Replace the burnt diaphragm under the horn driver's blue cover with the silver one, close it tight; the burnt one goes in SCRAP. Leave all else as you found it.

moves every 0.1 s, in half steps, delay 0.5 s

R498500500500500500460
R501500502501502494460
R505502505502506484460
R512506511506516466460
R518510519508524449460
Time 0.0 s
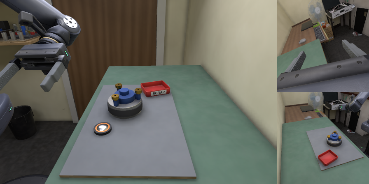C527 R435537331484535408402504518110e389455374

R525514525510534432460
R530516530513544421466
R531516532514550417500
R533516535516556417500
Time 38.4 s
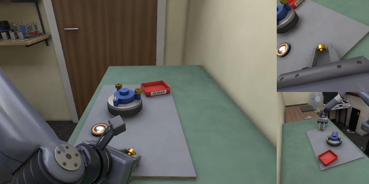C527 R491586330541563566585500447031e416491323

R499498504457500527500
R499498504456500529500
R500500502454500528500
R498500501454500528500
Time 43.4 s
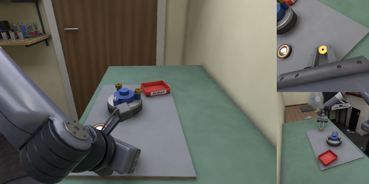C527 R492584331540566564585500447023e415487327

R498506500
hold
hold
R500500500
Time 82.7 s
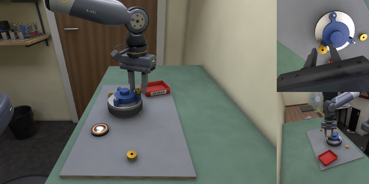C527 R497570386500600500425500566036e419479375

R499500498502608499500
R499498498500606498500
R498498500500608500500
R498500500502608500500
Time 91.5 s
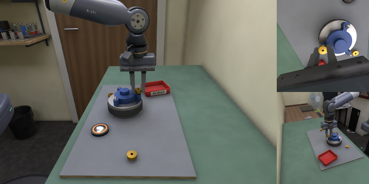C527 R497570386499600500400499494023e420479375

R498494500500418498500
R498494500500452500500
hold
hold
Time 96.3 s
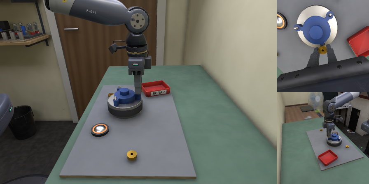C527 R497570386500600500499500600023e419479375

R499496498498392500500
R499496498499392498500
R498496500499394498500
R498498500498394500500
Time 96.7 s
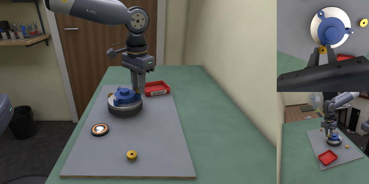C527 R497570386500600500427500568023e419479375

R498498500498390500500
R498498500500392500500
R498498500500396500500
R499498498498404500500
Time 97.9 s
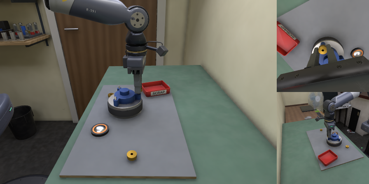C527 R497569386500600500488500401023e419479375

R500490500
R500484500500504500500
R498482500500512500500
R502480499500528500500
R509482496502546500500
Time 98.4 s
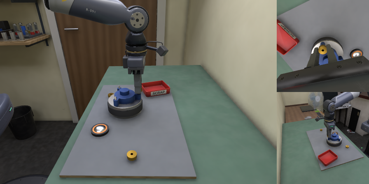C527 R497569386500600500489500401023e419479375

R517492496502568500500
R524502495500586500500
R530510495500594500500
R532516493500596500500
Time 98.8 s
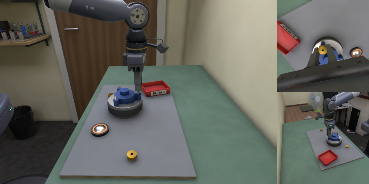C527 R497566386500600500482500402023e419478375

R534518494502600499500
R534518494502602499500
R532520495500602500500
R526522496500598500500
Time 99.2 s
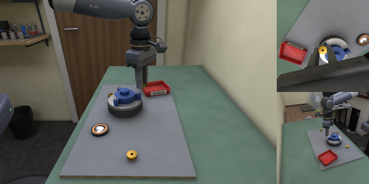C527 R501565386500600500440500420023e421481375

R519526496500600498500
R513532497502602499500
R505538497502600500500
R500538498502598500500
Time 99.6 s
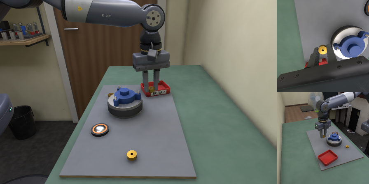C527 R509569384500600500401500484023e427490375

R500536500502590500500
R498532500500578500500
R498528500500560500500
R498520500500538498500
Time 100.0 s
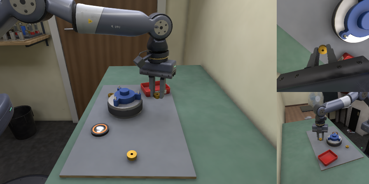C527 R514575384500600500417500556023e432498375

R498514500500520498500
R498508500
R498504500
hold
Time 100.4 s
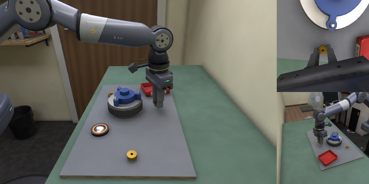C527 R514584384500600500471500596023e433502375

hold
R498502500500500502515
hold
hold
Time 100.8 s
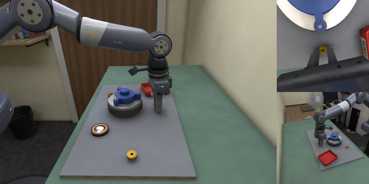C527 R514588384501600500489500599023e434503375

hold
hold
hold
R498490500502502499500
R498480500505506497512
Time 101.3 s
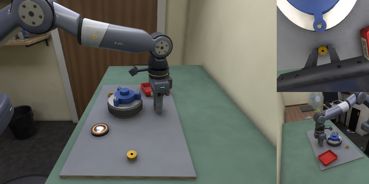C527 R514588384500600499489500599036e434504375

R500464502511516497500
R501450504522530495500
R502436507537548492500
R502426509547562491500
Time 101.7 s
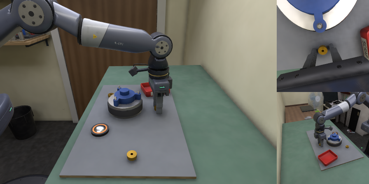C527 R514588384500600500489500599038e434504375

R498426510552572496500
R487436509555578503500
R473450508555580511500
R457464506555580519500
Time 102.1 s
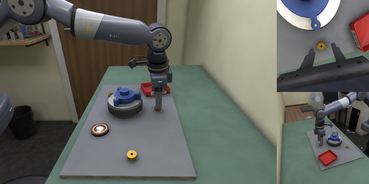C527 R514579385504599512507488599050e432498372

R445478505556580526500
R439486504553578529500
R434490503552580533500
R434492501549578535500
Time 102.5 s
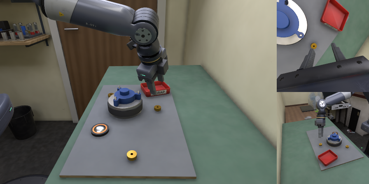C527 R512564387523586545562451561050e420480363

R438496500547576536500
R445500499543572535500
R457504500536560529500
R469506499528546521500
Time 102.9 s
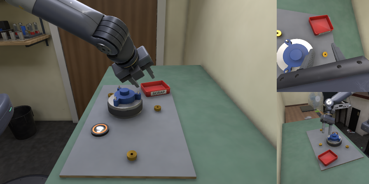C527 R499560388539572558590457492050e409468360

R484504498514526512500
hold
hold
R500500500
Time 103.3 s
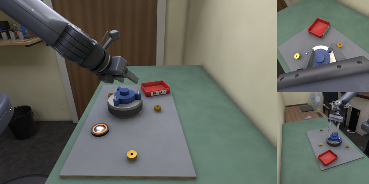C527 R488560388552565555579488440050e401461361

hold
R500504500
R500510502
R500518502502500500500
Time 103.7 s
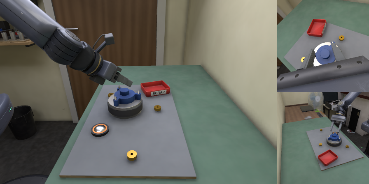C527 R486561388556565552568500427050e397459362

R500522502
R500524500500500500500
R498522500
R498516500
R498510500
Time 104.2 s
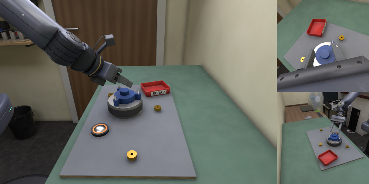C527 R486562388556565552568499427050e398460362

hold
hold
R498498500500500500470
hold
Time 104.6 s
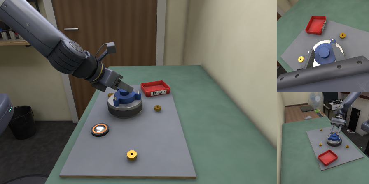C527 R486567388556565552569500427050e402462362

R500500500
hold
hold
hold
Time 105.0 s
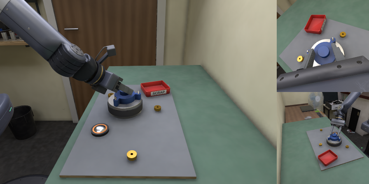C527 R486569388556564552569500427050e403463362

hold
hold
R498496500
R498490500
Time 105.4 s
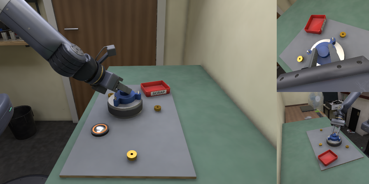C527 R486569389556564552569500427033e403463362

R500482500
R500474500
R498468500
R499464496
R505466489
R511472478
R524480459
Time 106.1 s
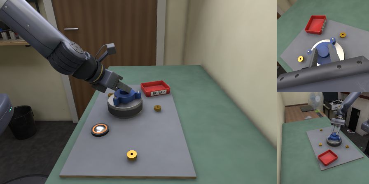C527 R486567389556565552568500427033e402462362

R535488441
R545496424
R551502418
R548512419
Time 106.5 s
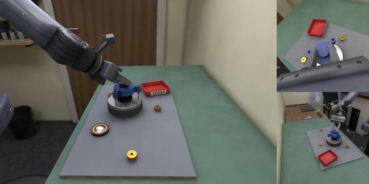C527 R486560388556565552568500427033e398459362

R539520431
R529538449
R518554467
R510564484
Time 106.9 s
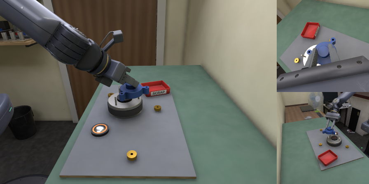C527 R494558376555565552569500427033e401462356

R503566495
R498556500
R496540501
R498524500
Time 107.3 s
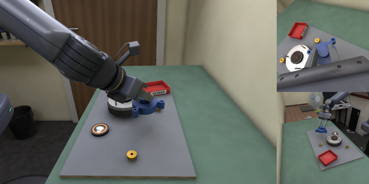C527 R503563360555565553569500427033e409470348

R498512501
hold
hold
R498502501500500500517
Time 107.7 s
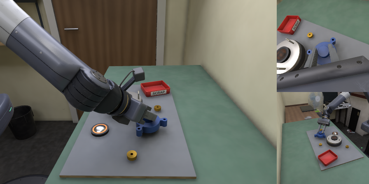C527 R505577358556564553569500427033e416478345

hold
hold
R498498500
hold
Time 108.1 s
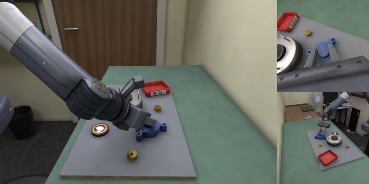C527 R505580358556564552568500427033e417480344

hold
hold
hold
hold
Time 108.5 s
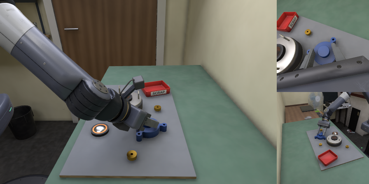C527 R504581359556564552568500427050e418480344

R500498502
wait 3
R498492500
R495486503500500500517
R491478512500498500500
R484470523500494502500
R475466537497490503500
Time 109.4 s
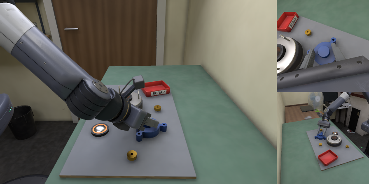C527 R505581359556564552568500427050e418480345

R465464553497488503500
R457464568495484505500
R453468575495482505500
R453472575495482503500
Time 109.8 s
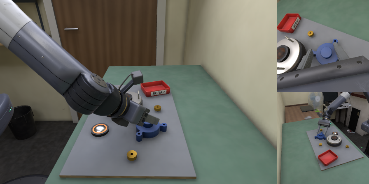C527 R503577361555565553569500428066e416478345

R454472571495482503500
R462476557497484503500
R470482546498488501500
R482490524
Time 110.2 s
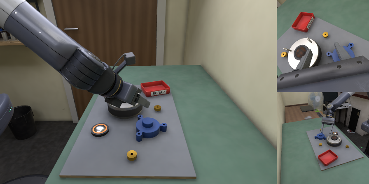C527 R496570373547568556576500435067e411471352

R494494509500496500500
hold
hold
hold
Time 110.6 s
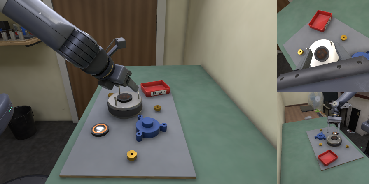C527 R487564387539571559584500445067e404464359

hold
R498506500
R498514500
R498526500
